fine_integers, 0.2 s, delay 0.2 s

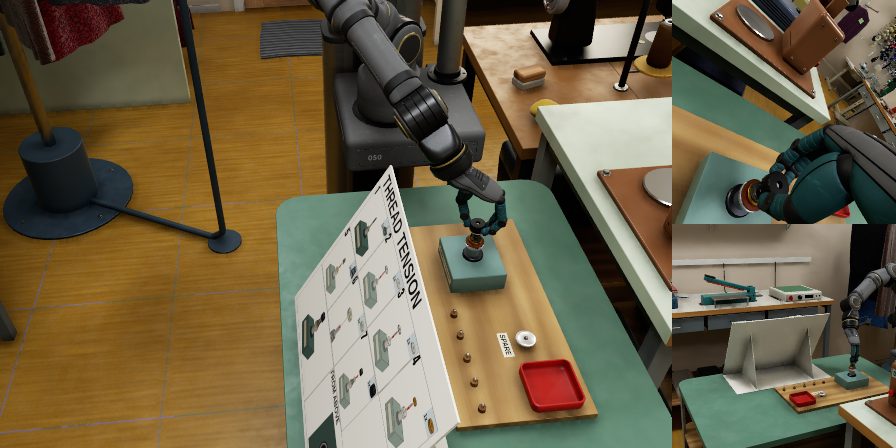R 512 69 118, 1 -1 -100, 46 89 -1, 16, tips 14 24 104, 20 53 105, 5 52 105. Base. Camera 1277 -230 840, -74 7 -67, 11 99 -2
51189,6915,11790,7482,30362,-145,1641,1432,2366,10375,1957,5303,10499,466,5231,10470,0,0,0

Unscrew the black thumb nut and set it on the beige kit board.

51213,6890,11860,8396,30387,179,1820,1414,2208,10394,1967,5465,10489,466,5352,10476,0,0,1
